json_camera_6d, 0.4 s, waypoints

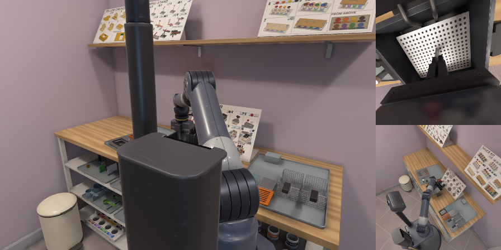R -27 93 1138, 2 95 32, 85 15 -50, 4. Base. Camera 563, 0 -95 -31
{"arm": {"position": [-0.027, 0.093, 1.138], "rotation": [0.518, -0.285, 0.806, 0.855, 0.153, -0.496], "gripper": 0.004}, "base": [0.000, 0.000, 0.000]}

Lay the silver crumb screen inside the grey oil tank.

{"arm": {"position": [-0.027, 0.104, 1.141], "rotation": [0.519, -0.287, 0.805, 0.855, 0.163, -0.492], "gripper": 0.000}, "base": [0.000, 0.000, 0.000]}
